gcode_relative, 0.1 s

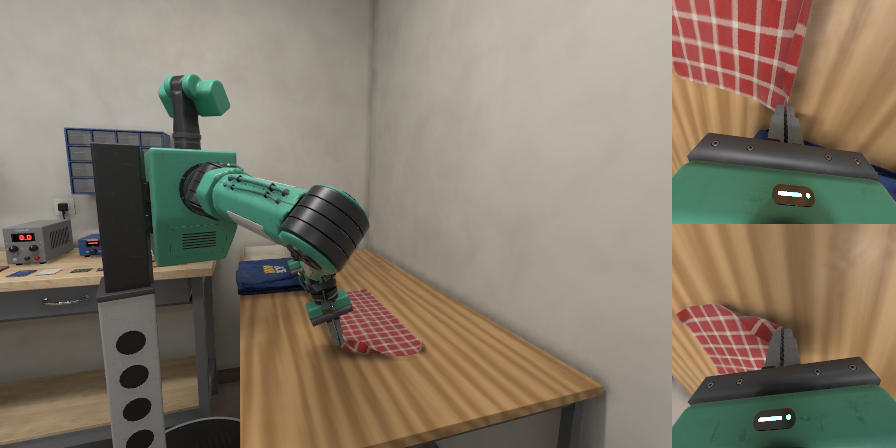R 340 -367 46, 26 -8 -96, -92 28 -28, 3. L 473 36 45, 27 -7 -96, -92 28 -28, 3. Base. Camera -98 -1018 477, 54 83 -15, 84 -55 1

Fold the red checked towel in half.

T1 G91 G1 X-4.8 Y0.9 Z-3.5 A0.0 B0.0 C0.0 S5.5
T2 G91 G1 X-3.9 Y1.0 Z-2.8 A0.0 B0.0 C0.0 S3.3
